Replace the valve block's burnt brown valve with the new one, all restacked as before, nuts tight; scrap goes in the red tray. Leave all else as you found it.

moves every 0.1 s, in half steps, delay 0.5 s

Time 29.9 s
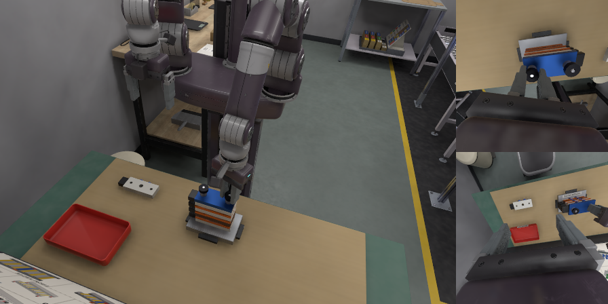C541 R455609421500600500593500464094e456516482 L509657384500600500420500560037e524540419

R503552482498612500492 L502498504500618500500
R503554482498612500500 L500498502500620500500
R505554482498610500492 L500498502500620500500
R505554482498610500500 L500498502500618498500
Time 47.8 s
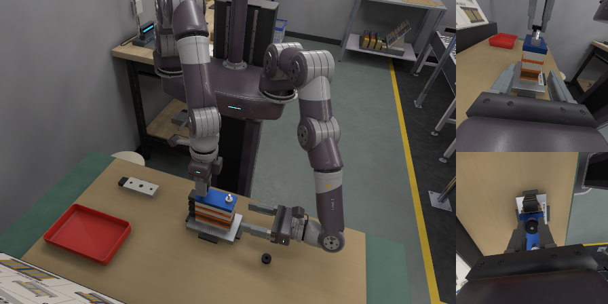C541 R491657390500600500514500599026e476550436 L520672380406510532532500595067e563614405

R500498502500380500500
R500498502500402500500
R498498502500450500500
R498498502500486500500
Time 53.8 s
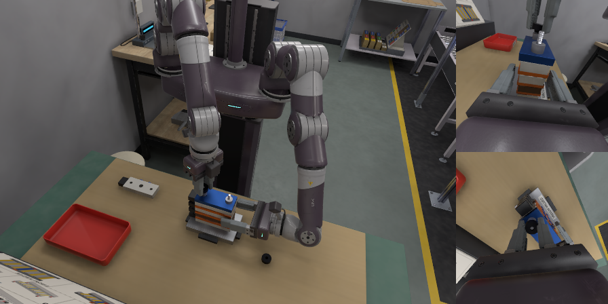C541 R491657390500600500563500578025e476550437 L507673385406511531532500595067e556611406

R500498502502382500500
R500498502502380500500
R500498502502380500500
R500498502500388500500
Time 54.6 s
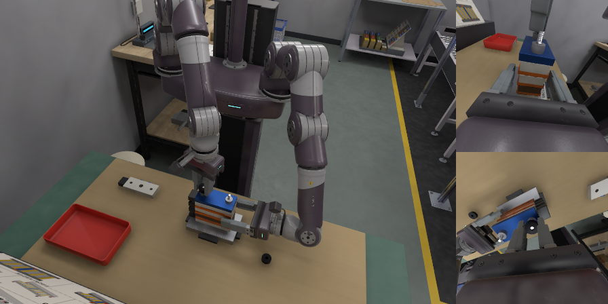C541 R491657389499600499410500544025e476550437 L507673385406511531532500595067e556611406

R498498502500500500513
R498498502500508500500
R498498504500550500500
R498498504500594500500 L498498502500500500460
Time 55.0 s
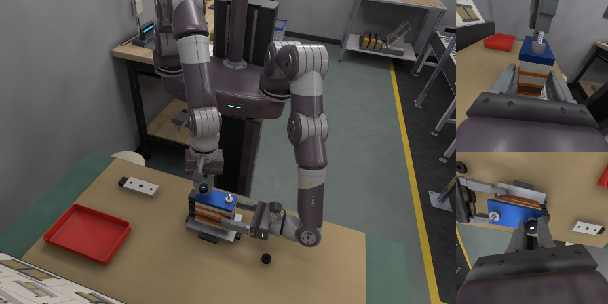C541 R491657389499600500400499492025e476550437 L507673385406511531532500595067e556611406

R498498504500616500500 L498498502500500500460
R498498504500620500500 L498498504500500500460
R500498502500620500500 L498498502500500500490
R500498502500620500500 L498498502500500500490
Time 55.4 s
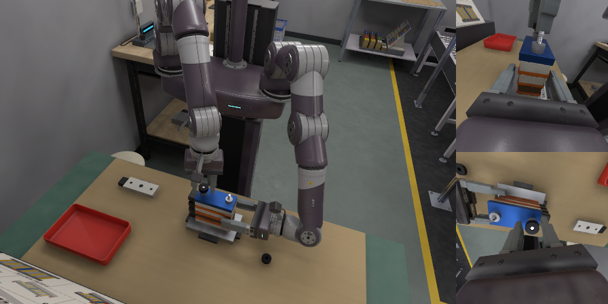C541 R491657389499600500400499499038e476550437 L507673385406511531532500595067e556611406

R498498502498620500500 L498498502500500500490
R498498502498618500500
R498498504500618500500
R498498502500620500500
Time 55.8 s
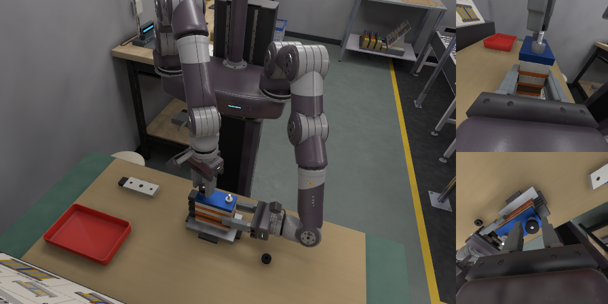C541 R491657389500600500425500566038e476550437 L507673385406511531532500595052e556611406

R498498502500620500500
R500498502500620500500
R500498502500620500500
R498498502500620500500
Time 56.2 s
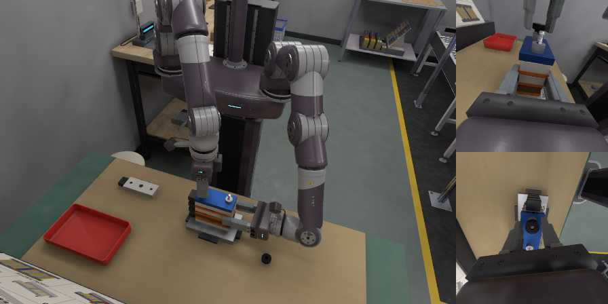C541 R491657389500600499516501599038e476549437 L507673385406511532532500595052e556611406

R498500504500618500500
R498500504500610500462
R498498502500570500500
R498498502500526500500
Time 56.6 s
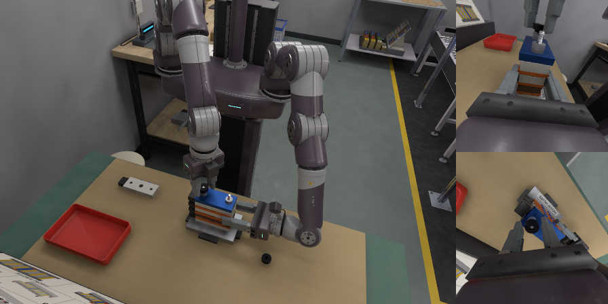C541 R491657389500600500588500548038e476550437 L507673385406511532532500595052e556611406

hold
R498498502500490500500
R498498502500450500500
R498496502500406500500
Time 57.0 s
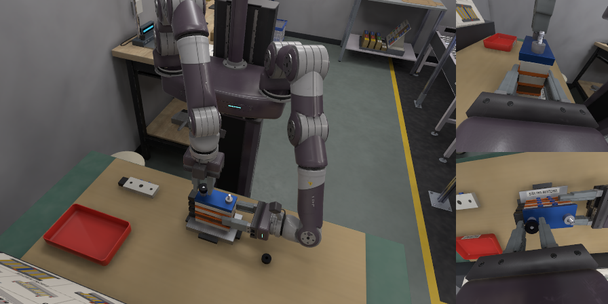C541 R491657390500600500595500469027e476550437 L507673385406511532532500595052e556611406

R498496502500384500500
R498496502500380500500
R498496502500380500500
R498496502500382498500
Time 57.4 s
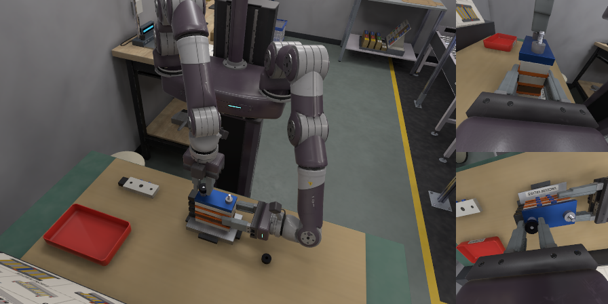C541 R491657390500600500596500471026e476550437 L507673385406511532532500595052e556611406

R498496502500382500500
R498496502500380500500
R498496502502380500500
R498496502500380500500
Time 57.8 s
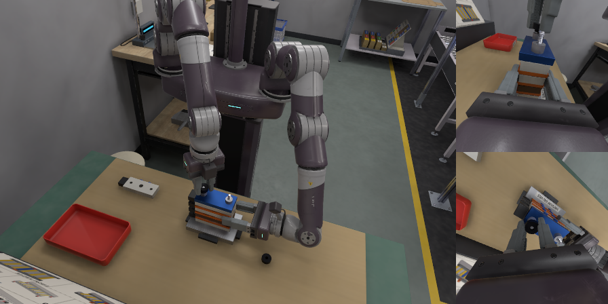C541 R491657390499600500585501553026e476550437 L507673385406511532532500595052e556611406

R498496502500380500500
R498494502500382500500
R498494502500380500500
R498494502500380500500
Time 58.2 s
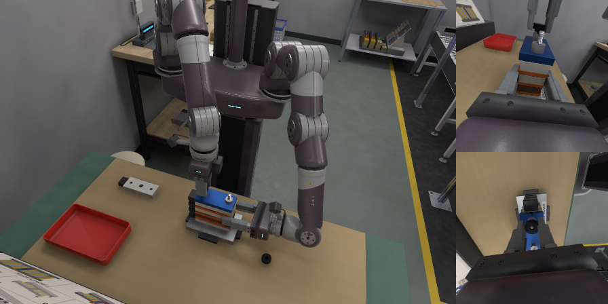C541 R491657390500600499523501597026e476550437 L507673385406511532532500595052e556611406

R500496502500380500500
R500496502500388500500
R498496502500430498500
R498496502500476498500
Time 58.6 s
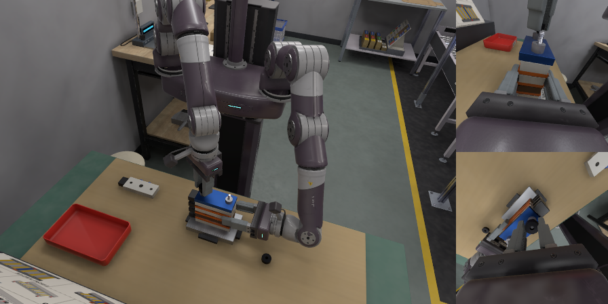C541 R491656389500600500430500571026e476549437 L507673385406511532532500595052e556611406

hold
hold
R498492502
R498484502
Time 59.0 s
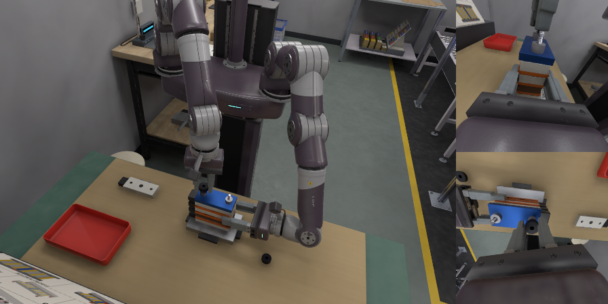C541 R491656389499600500400499496026e476549437 L507673385406511532532500595052e556611406

R496472502500504500500
R492466502500514500500
R482468503500534500500
R472478503500556500500
R462490499500580500500 L498496504
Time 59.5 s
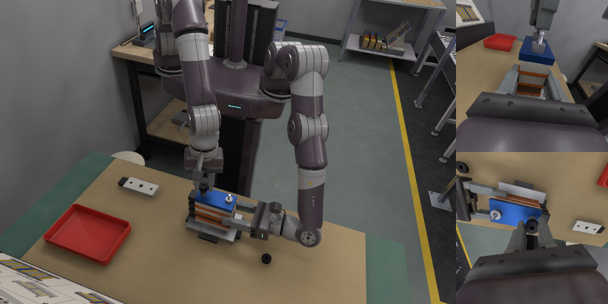C541 R491655389500600500400500492026e476549438 L507673385406511532532500595052e556611406

R456500498500596502500 L498492504
R452504498500602502500 L498484502
R452506500500604500500 L498472502
R452510500500604500500 L500462504
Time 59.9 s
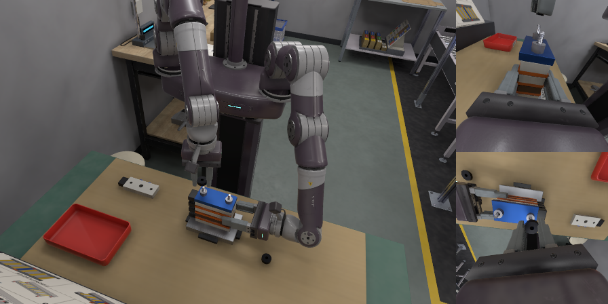C541 R489649389500600500400500505026e474545440 L507673385406511532532500595052e556611406

R452518500500602502500 L500456504
R454540500500598502500 L498452504
R456562500500594500500 L498450502
R458584498498590500500 L500448502
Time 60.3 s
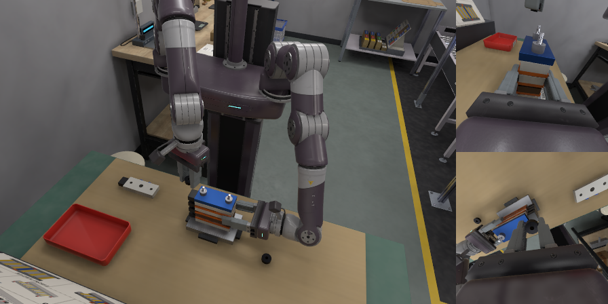C541 R481649388500600500425500566026e469544440 L507672385406512531531500595052e556609406

R460600497498586502500 L500450502
R460606499498584502500 L498452504
R462602499498580500500 L498452504
R470588499498566500500 L500454504
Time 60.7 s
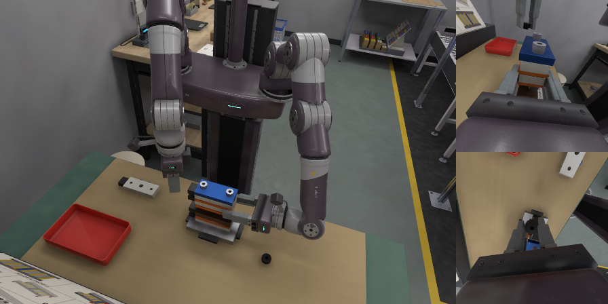C541 R471654388500600500492500600026e464547437 L507664385406512531531500595052e556601407

R478568501498548502500 L500458502
R486546503498528502500 L500468502
R494528502498512500500 L500478504
R498516502
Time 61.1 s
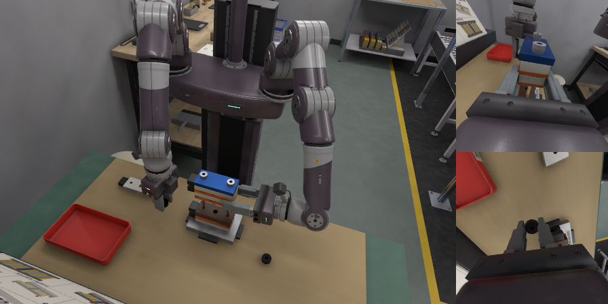C541 R462675387500600501555499584026e460561429 L507654385406512531531500595052e556593408

R500506502
hold
L498494502500500504500
hold
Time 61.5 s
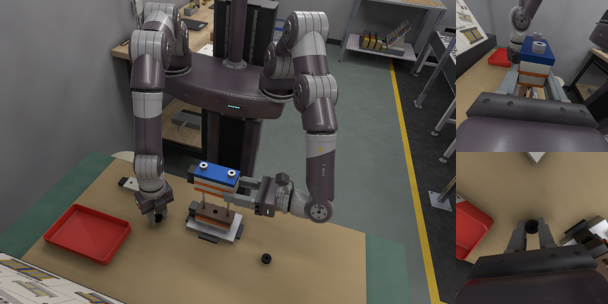C541 R457690386500600500582500557026e457574424 L507646385406512531532500595052e556586410

hold
R498500502500500500523 L504496504
R498498502 L510496508
R500490502500508500500 L518496509502500504500
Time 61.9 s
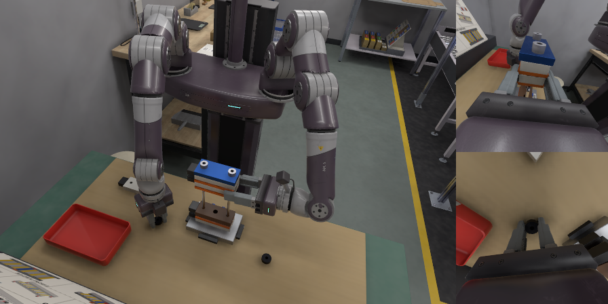C541 R457693386500600500583500556026e457576424 L507646385406512532532500595052e556586410

R500480504500516500500 L526494511
R500466506500532500500 L532494513
R502452508502550502500 L537496515
R508446512506570502500 L537496515
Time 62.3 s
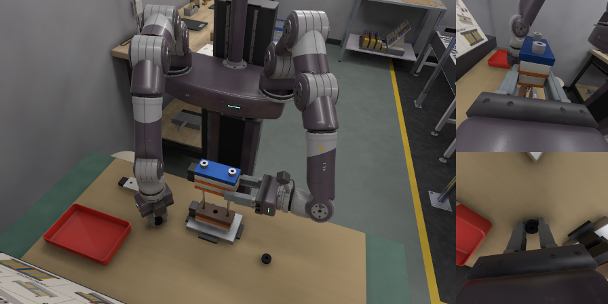C541 R457693386500600500583500556041e457576424 L508645385406511532532500595052e556586410

R513446514512588502505 L537496515
R517448515516600499500 L539496515
R521450517516604495508 L537496515
R525450517516606491500 L537496515
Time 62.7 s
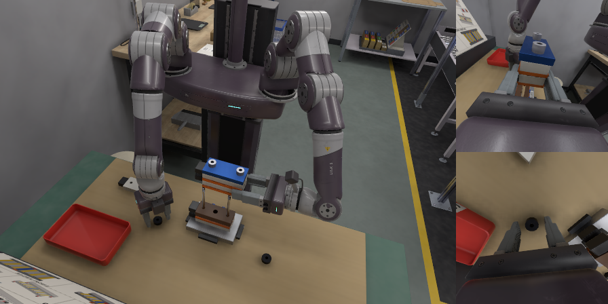C541 R457690386500600500587500549049e457572425 L512645386406510532532500595052e559586410

R527450517516606489505 L537494515
R537452515515604483500 L537494515
R550458510515602477500 L537496515
R570464503513596470500 L535496515
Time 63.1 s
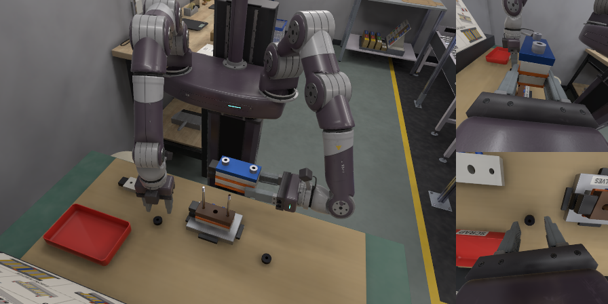C541 R459678389501600507599500484049e458564427 L522645389406510532532500595052e564586412

R586470495509588464503 L528496513
R592474491503578460500 L520496509
R584478489497566462500 L512496508
R562484490495550472500 L504496506
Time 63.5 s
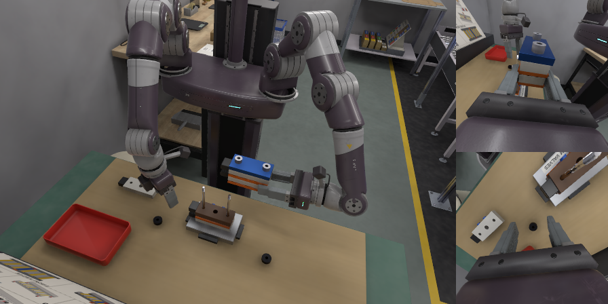C541 R466668391517598511558499419060e456557430 L530645391406510532532500595052e569586413

R540488495495532480500
R518494497496516490500
R504496500
hold
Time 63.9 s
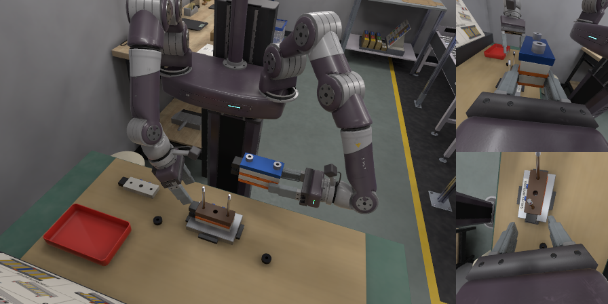C541 R483661391543590498495500400063e457553434 L537645393406510532532500595052e573587414

hold
hold
hold
L498494504
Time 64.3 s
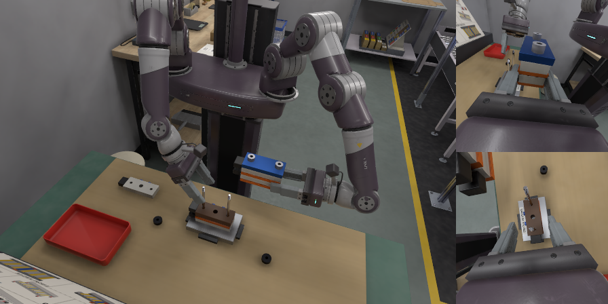C541 R492659389553583482469500405063e459552437 L538646393406510532532500595052e573587415

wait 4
L500494504
hold
hold
hold
R496508504500500498500
R494520504
R492534504500502500500
R490546504
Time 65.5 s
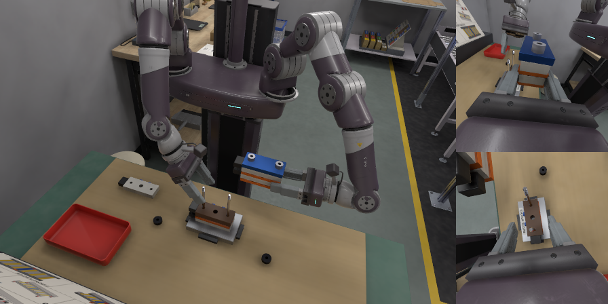C541 R492659389553583482469499405063e459552437 L538645393406510532532500595052e573587415

R490550504
R492546504498502498500
R494538504
R498528504
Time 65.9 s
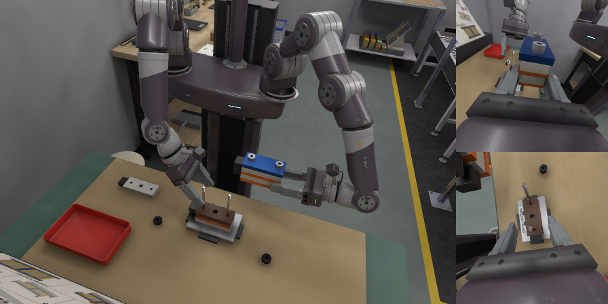C541 R492662389554582482469500405063e459554436 L538645393406510532532500595052e573587415

R498516502
R498508502
hold
hold
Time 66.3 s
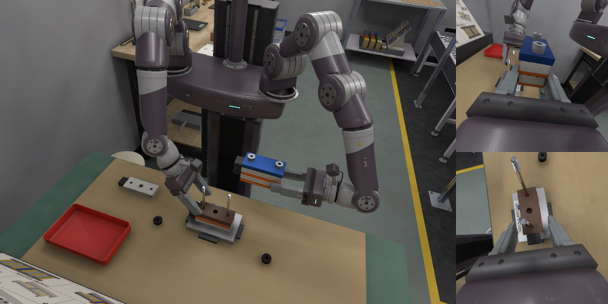C541 R490673390554582482468500405063e458562433 L538645393406510532532500595052e573587415

R500498504500500500460
R500498504500500500460
R498498502500500500460
R498498498500500500490
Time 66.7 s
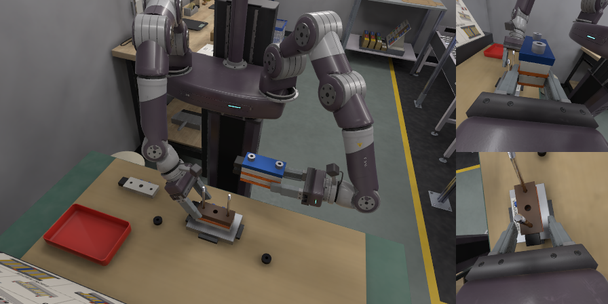C541 R490677389554582481467500405063e458566432 L538645393406510532532500595052e573587415

R498498498498500500490
R498498498498502500490
hold
hold
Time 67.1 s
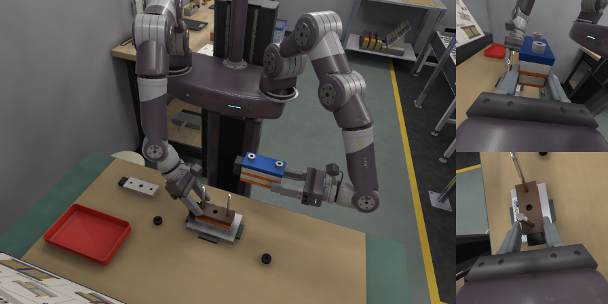C541 R490677390554582482468500405045e458566432 L538645394406510532532500595052e573587415

hold
hold
R498496498
R498490498
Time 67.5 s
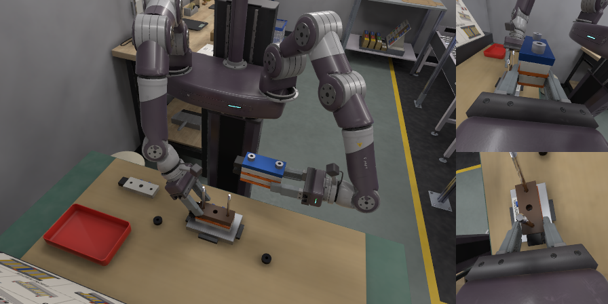C541 R490677390554582482467501405045e458566431 L538645394406510532532500595052e573587415

R498480500
R498466500498500500500
R498454500
R498444500
R498438500
R498436500
R498436502
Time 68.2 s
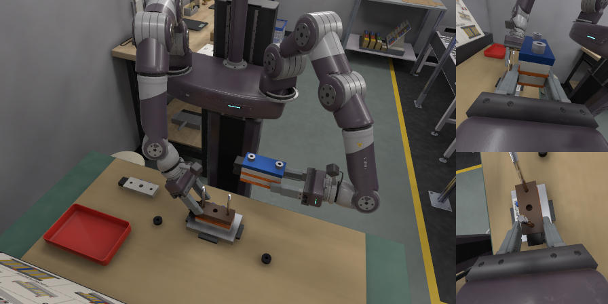C541 R490675390554582482467501406045e458565432 L538645393406510532532500595052e573587415

R498436502
R498438502
R496438502500500500500
R490444500
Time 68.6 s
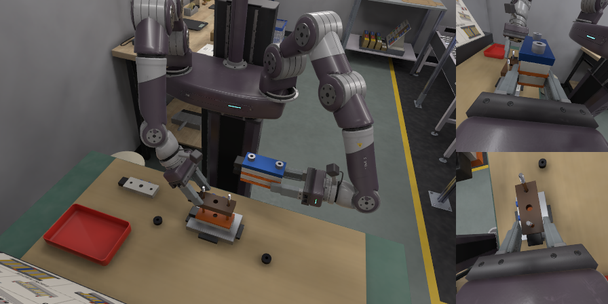C541 R490663390554582482467500405045e458556435 L538645393406510532532500595052e573587415

R478454499
R456478494500502500500
R434502488500506500500
R411524481500508500500
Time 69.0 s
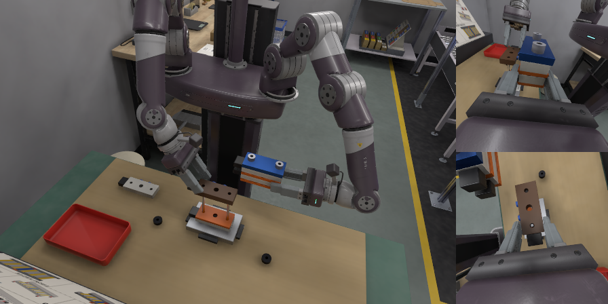C541 R490651390553582481467500406045e458547440 L538645393406510532532500595052e573587415

R395540480500508500500
R389546478500510500500
R387548478498510500500
R385548478498510502500
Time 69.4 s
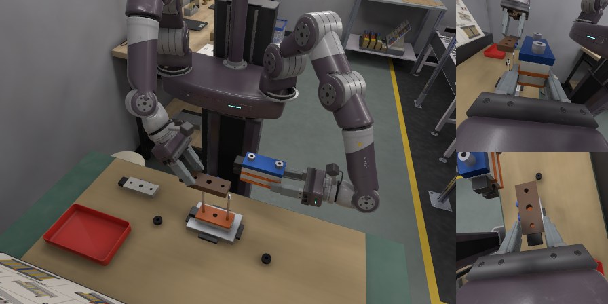C541 R484644388553583481466500406045e455541444 L538645394406510532532500595052e573587415

R387546478498510502500
R387546478498510500500
R387548478498510500500
R385548478500510502500
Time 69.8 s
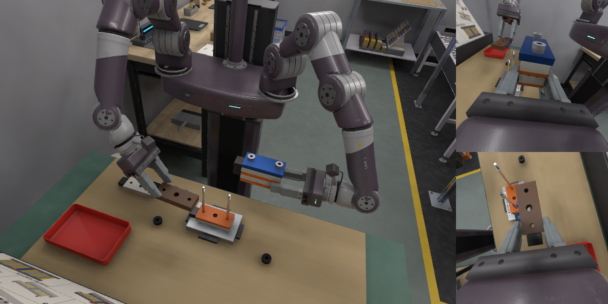C541 R461653383552582478460501408045e443548439 L538645393406510532532500595052e573587415

R389546478500510502500
R395542480498510502500
R407538483498510502500
R436526488
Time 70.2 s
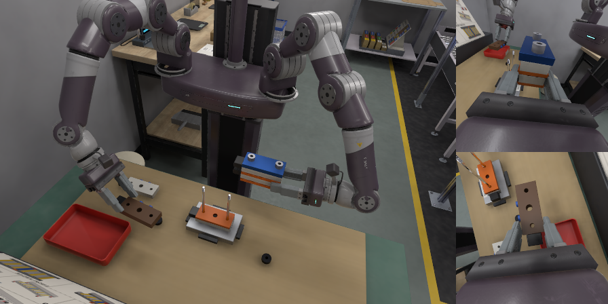C541 R437663378551582474454501411045e429561435 L538645393406510532532500595052e573587415

R462514491498504500500
R480506495
R492502500498502500500
hold
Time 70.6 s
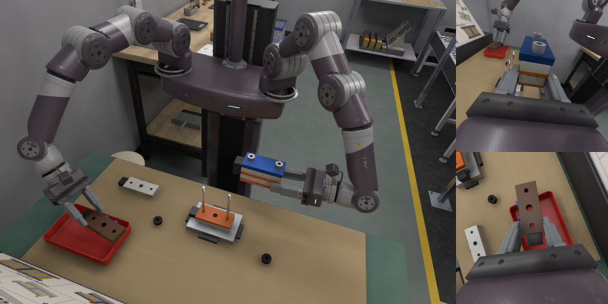C541 R414673373549583472448501414045e416577434 L538645393406510532532500595052e573587415

hold
hold
hold
hold
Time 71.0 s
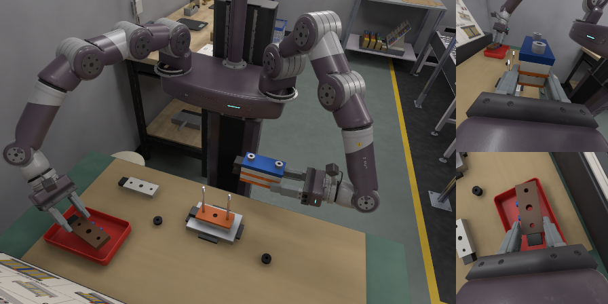C541 R407677371548583470446500416045e410585433 L538645393406510532532500595052e573587415

R500496502
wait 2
R502502506
R500510510
R501522514
R501530514500502500500
R500536512
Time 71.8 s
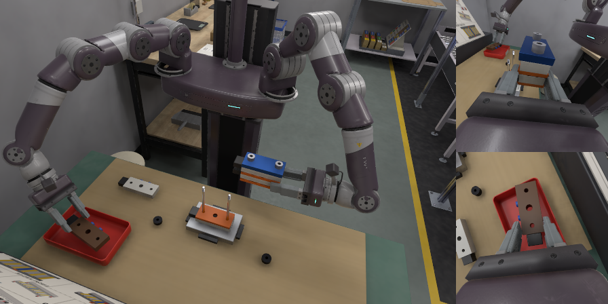C541 R407677371547582469446500416045e410584433 L538645393406510532532500595052e573587415

R500536508
R500530504
R500522502
R500514504
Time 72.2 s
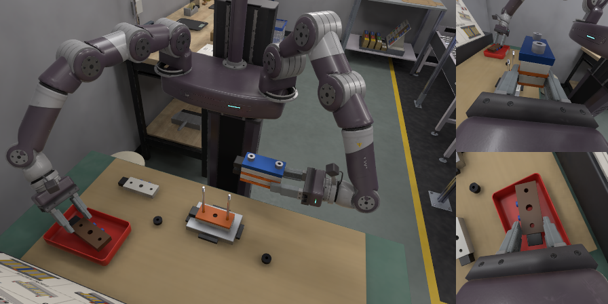C541 R407681373548582469446500416045e410586433 L538645393406510532532500595052e573587415

R500516504
hold
hold
R500510504500500500510
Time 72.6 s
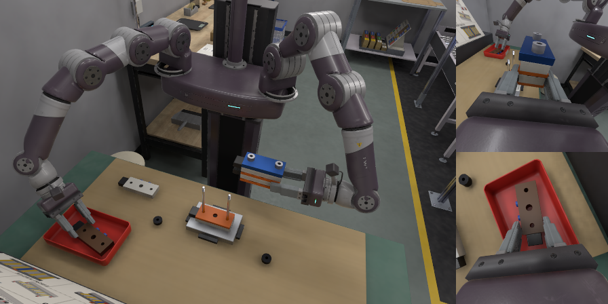C541 R407688374548582469445500416045e409592433 L538645393406510532532500595052e573587415

R500502504500500500509
R500486500
R502470504
R504456510
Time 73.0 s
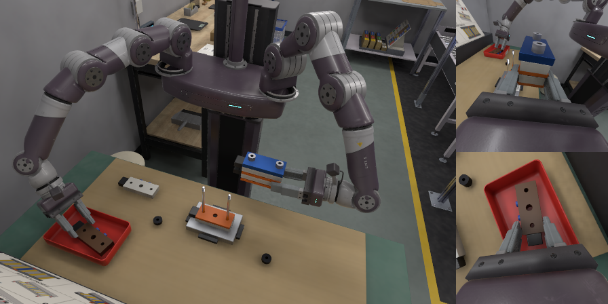C541 R407688374548582469445500416045e409594433 L538645394406510532532500595052e573587415

R507448518500498502500
R515454537500494500500
R526466561500490500504
R539482587500486500500
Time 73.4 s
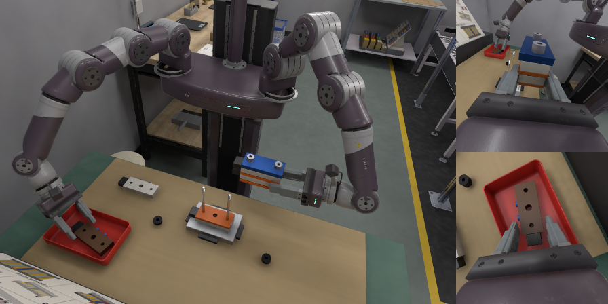C541 R407687373548582469445500416054e409593433 L538645393406510532532500595052e573587415

R548498606500482498503
R552506618502480498500
R552508618502480500500
R550506610500482500500
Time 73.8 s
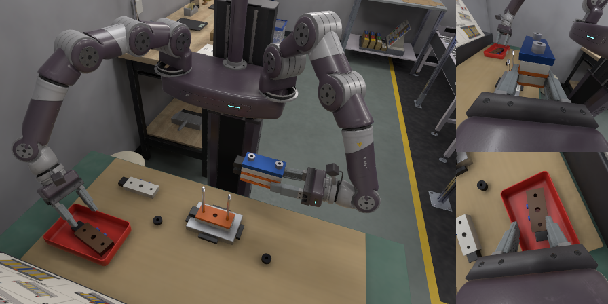C541 R409678379548582470447500415056e409580435 L538645393406510532532500595052e573587415

R546506598500484498503
R533506573502486498500
R520504547
R511500526502496500500
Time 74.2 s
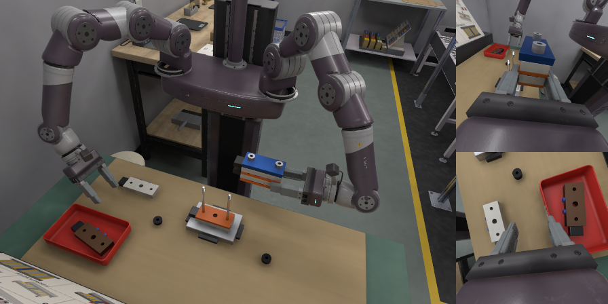C541 R419677401551583476458499409061e409568440 L538645394406510532532500595052e573587415

hold
hold
hold
hold
